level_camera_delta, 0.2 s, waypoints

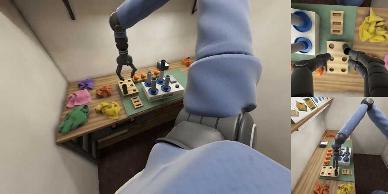R -145 424 667, 0 100 0, -92 1 -39, 52, tips 0 -38 176, 15 37 178, -15 37 178. Base. Head -46 44. Camera 629, 0 70 72, 100 0 0

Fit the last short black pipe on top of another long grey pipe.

R468550490499499502499t500500500i500500500m500500500 B500500501 E503501
